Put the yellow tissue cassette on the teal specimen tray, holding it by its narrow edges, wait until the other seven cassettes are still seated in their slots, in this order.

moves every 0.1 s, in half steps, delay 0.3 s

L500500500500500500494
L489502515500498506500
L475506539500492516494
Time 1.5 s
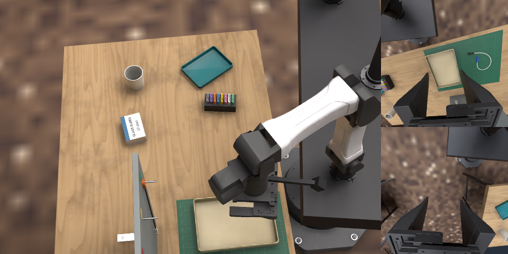C560 R545806604501600500491500400075 L533806375500600499493499400075

L461510574501488527500
L450514604502486532494
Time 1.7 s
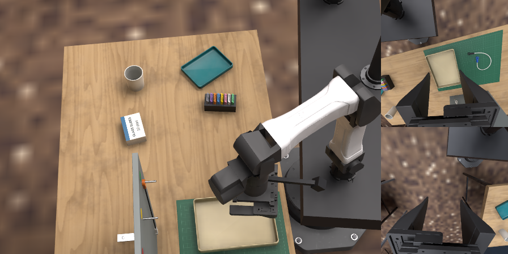C560 R545806604501600500491500400075 L533806375500600500492500400069

L443518624503486536500
L438520636506484538494
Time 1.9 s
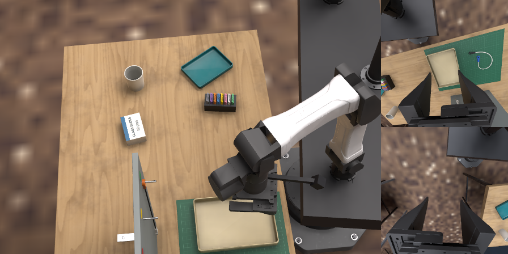C560 R545806604501600500491500400075 L531807381495600499493499400057

L437520638504484540500
L438520636502484541494
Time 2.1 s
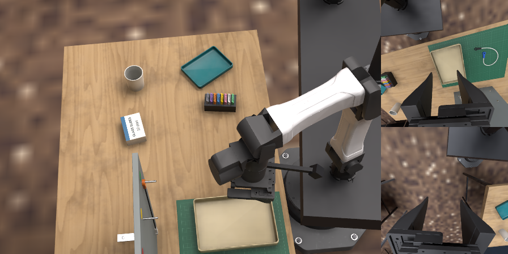C560 R545806604501600500491500400075 L529808388490599499493499400057

L436518636500482541500
L432518637500482541497
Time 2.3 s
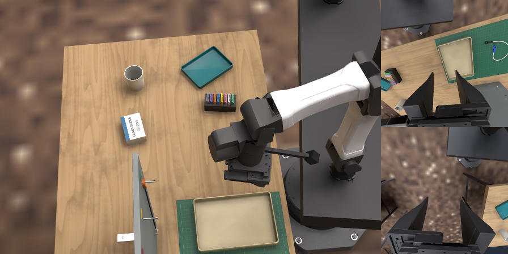C560 R545806604501600500491500400075 L525810402480598501493499400045

L428518638502482541500
L428522638504482540500
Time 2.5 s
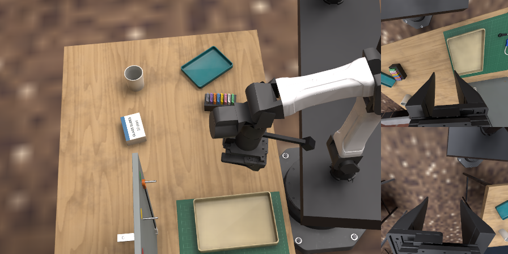C560 R545806604501600500491500400075 L523811410475597501493499400045

L428524638505484542500
L426530639507484542500
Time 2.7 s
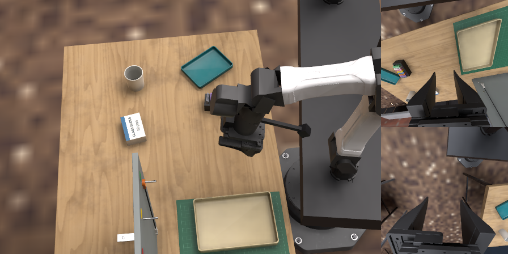C560 R545806604501600500491500400075 L519813424466594501493499400042

L427532641507486544500
L425530641508486546500
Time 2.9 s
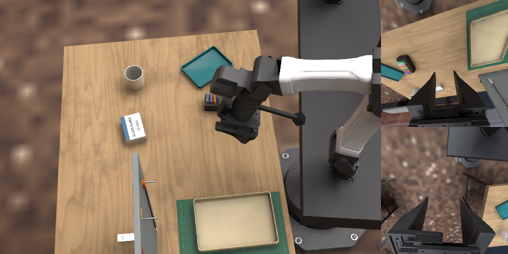C560 R545806604501600500491500400075 L516816434459591502493499400042

L429530642510488545500
L433534641509490543500
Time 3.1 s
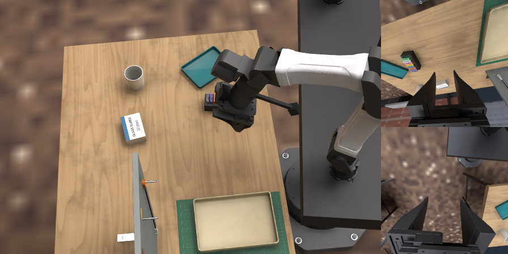C560 R545806604501600500491500400075 L513819445453588502493499400042

L444538626510492539500
L455542605508494533500
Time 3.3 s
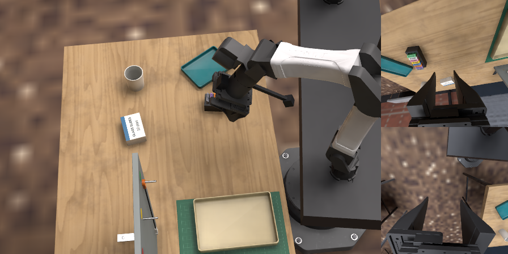C560 R545806604501600500491500400075 L510822453447585503493499400042

L468542574506494525500
L481540546502496516500
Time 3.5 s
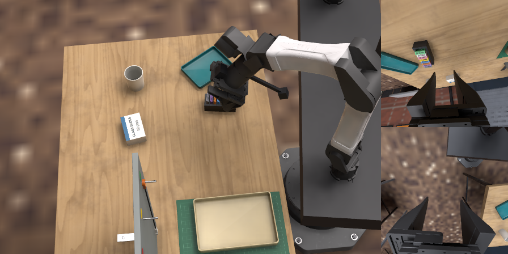C560 R545806604501600500491500400075 L507826463441581504493499400042

L488528524
L490516511
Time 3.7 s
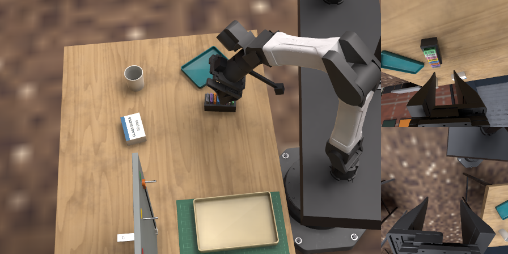C560 R545806604501600500491500400075 L506831471437577504493500400042

hold
hold
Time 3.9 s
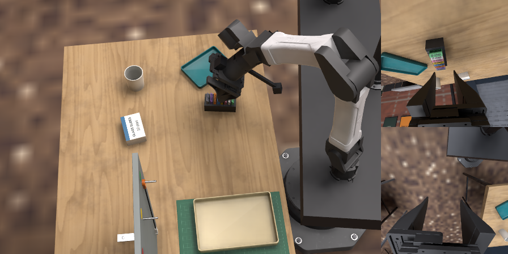C560 R545806604501600500491500400075 L505833472435576504493499400042

L493500504503498503500
L494504508505498505500
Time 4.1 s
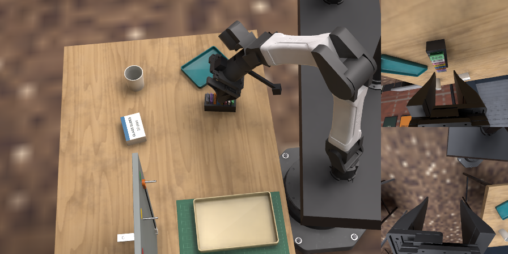C560 R545806604501600500491500400075 L505834472435576504493499400042

L495510514508496508500
L496516517509496510500
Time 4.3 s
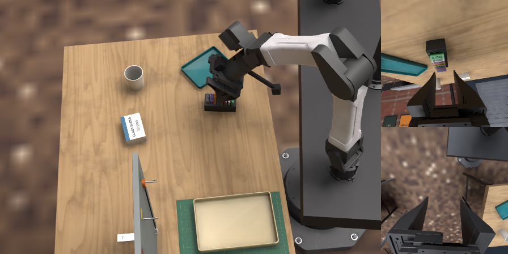C560 R545806604501600500491500400075 L505833472434575504493499400042

L494520518509496510500
L494518516509494510500
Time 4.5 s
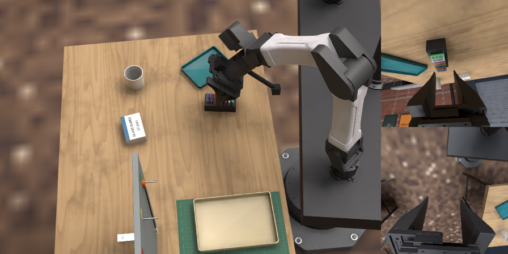C560 R545806604501600500491500400075 L505834473434575505493500400042

L493516512
L494510508
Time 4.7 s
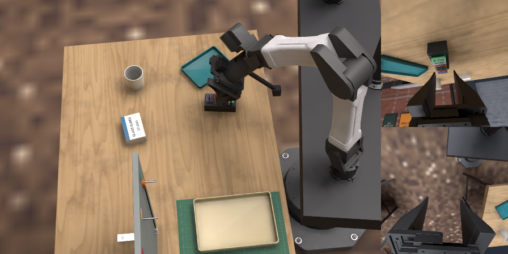C560 R545806604501600500491500400075 L506836474433574505493501400042

L495506505
hold
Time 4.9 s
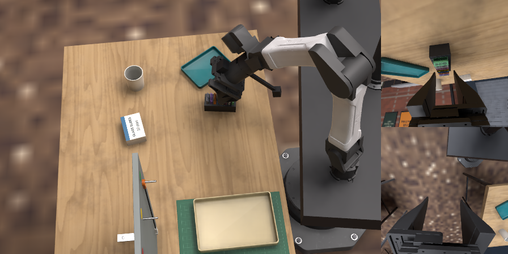C560 R545806604501600500491500400075 L506838474432573506494502400042

L495500503503498503500
hold
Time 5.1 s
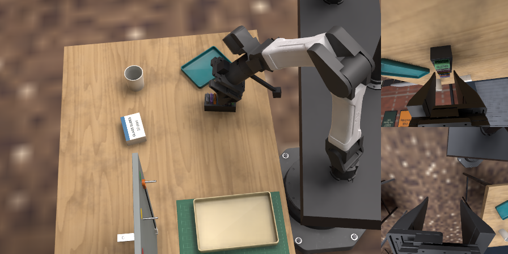C560 R545806604501600500491500400075 L506838475431572506494503400042

hold
L498498500500500502484
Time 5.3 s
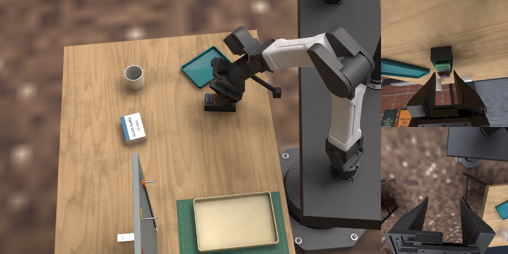C560 R545806604501600500491500400075 L506839475431572506495503400042

L500498500500500500500
L502498500
hold
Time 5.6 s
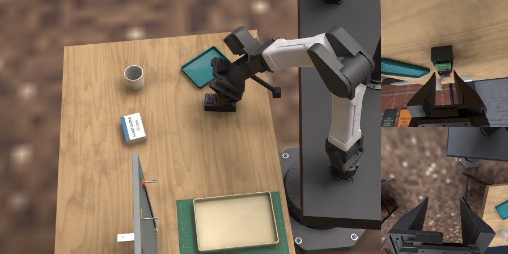C560 R545806604501600500491500400075 L505838475431572506495504400040

hold
L503488497
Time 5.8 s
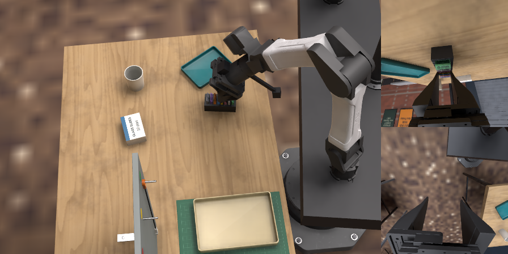C560 R545806604501600500491500400075 L506838475431572506494504400027

L504476493498500499500
L506464492
L508460490497500497500
L512458489494500493500
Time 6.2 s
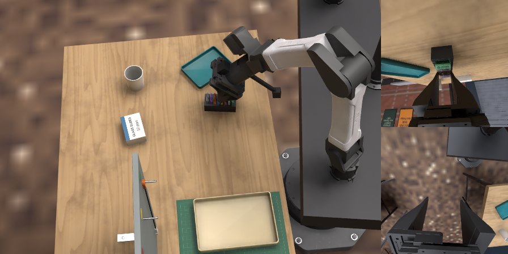C560 R545806604501600500491500400075 L506837475431572507494504400027

L515458488494498491500
L517454496493494487500
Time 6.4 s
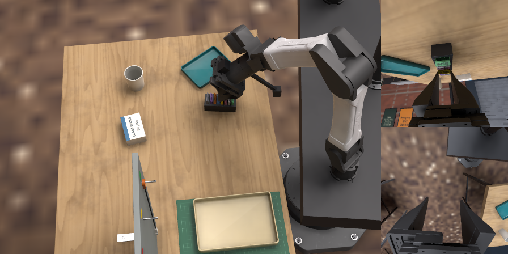C560 R545806604501600500491500400075 L505834475430571507494504400027

L518458508492488484500
L513468544493482479500
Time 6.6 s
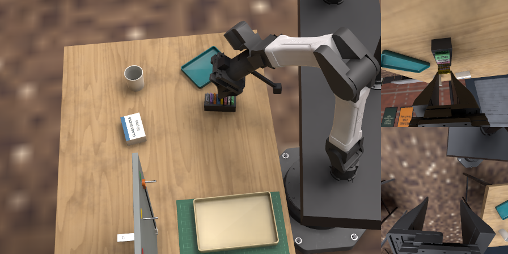C560 R545806604501600500491500400075 L505831475430572507495504400027

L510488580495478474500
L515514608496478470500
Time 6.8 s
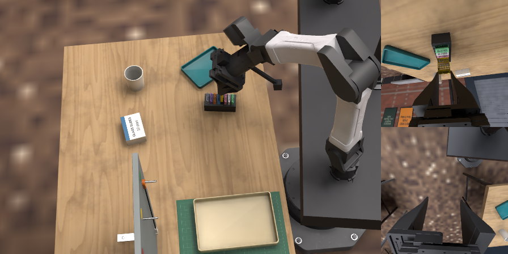C560 R545806604501600500491500400075 L506827476431573506495504400027

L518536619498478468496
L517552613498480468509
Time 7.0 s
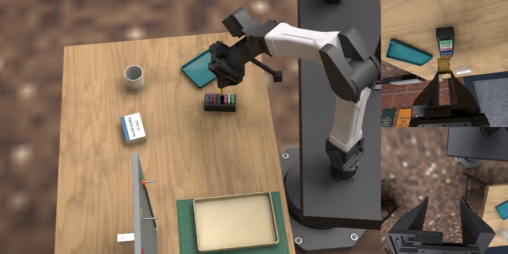C560 R545806604501600500491500400075 L505823481433574505497504400028

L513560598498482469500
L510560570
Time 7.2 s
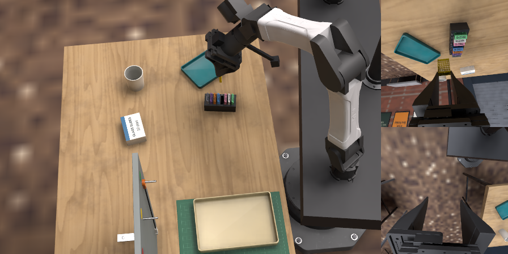C560 R545806604501600500491500400075 L504824494439579503502506400028

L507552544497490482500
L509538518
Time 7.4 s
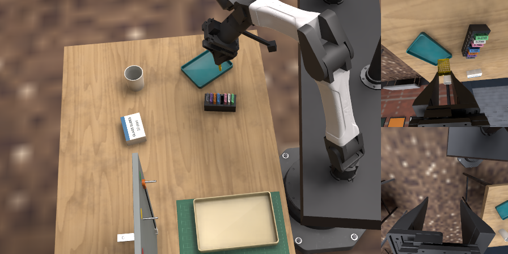C560 R545806604501600500491500400075 L504826502442581502505506400028

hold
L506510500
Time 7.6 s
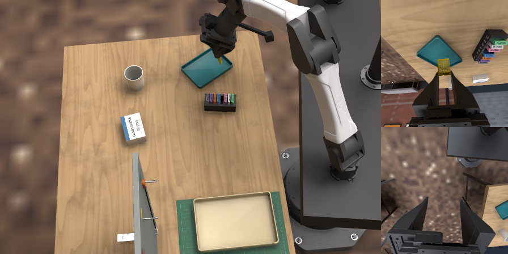C560 R545806604501600500491500400075 L504832509447585500508506400028

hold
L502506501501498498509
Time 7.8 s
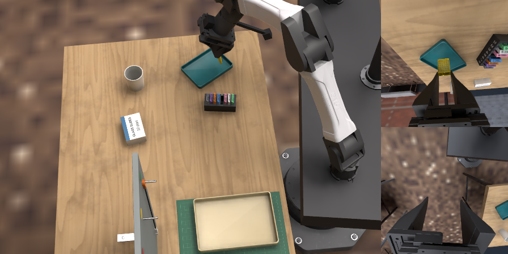C560 R545806604501600500491500400075 L504834510449586499509505401028

L490522502501500498500
L479540505504502499500
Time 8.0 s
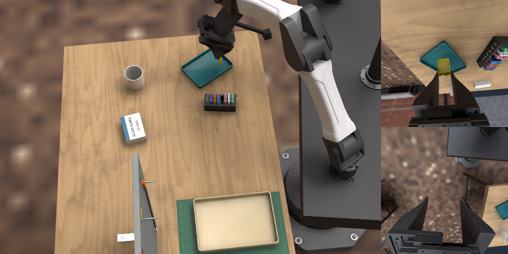C560 R545806604501600500491500400075 L504834510449586499510504401028

L469544508
L461536508503504503500
L453522510502502510500
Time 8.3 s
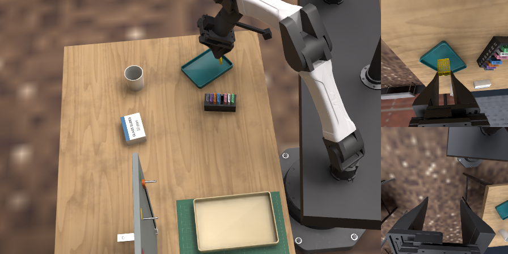C560 R545806604501600500491500400075 L503836509449586498510504401028

L448514507502502514500
L447516503501500518500
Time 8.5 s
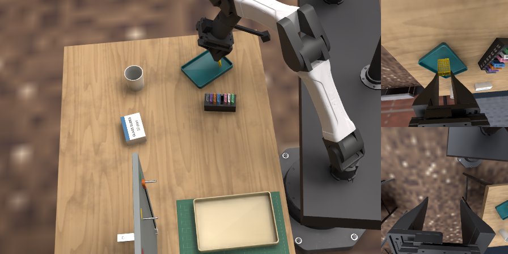C560 R545806604501600500491500400075 L502839509450586498511504401028

L449520501499500521500
L454526499499500521500
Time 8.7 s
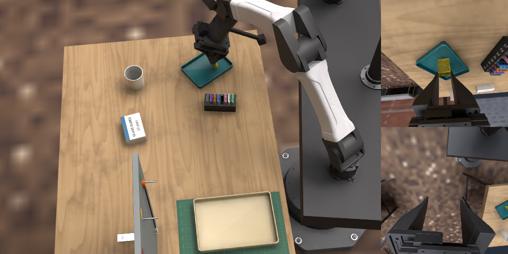C560 R545806604501600500491500400075 L498840509448585499510505401028

L461528500497500519500
L474528503498500517509
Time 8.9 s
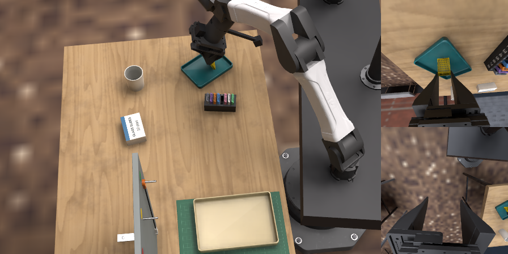C560 R545806604501600500491500400075 L496841509446584499510505401028

L485526504498502515500
L490522502498502509500
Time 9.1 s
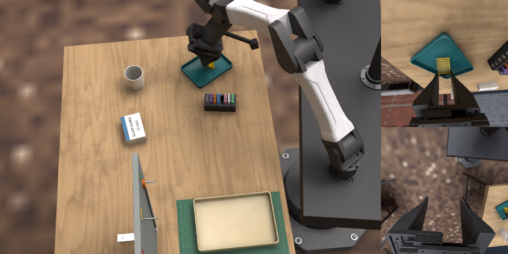C560 R545806604501600500491500400075 L493844509442581498511505401028

L491518498499502504500
L493512498
